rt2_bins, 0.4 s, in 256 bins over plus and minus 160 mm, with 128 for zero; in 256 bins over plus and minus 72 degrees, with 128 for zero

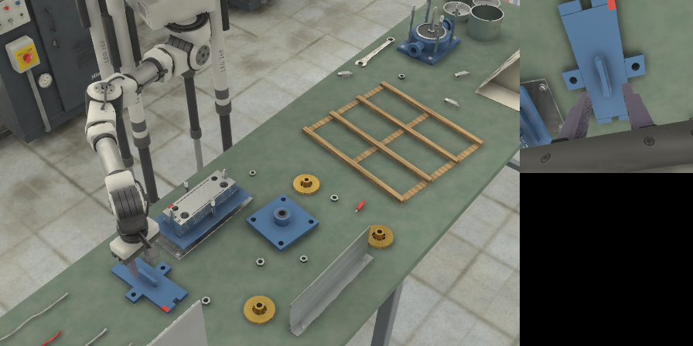R 752 -408 70, -2 -1 -100, 34 -94 0, 40. Base. Camera 1686 -618 1280, -61 36 -71, 52 85 -2

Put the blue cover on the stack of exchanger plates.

0 131 129 114 128 128 128 162 128 128 128
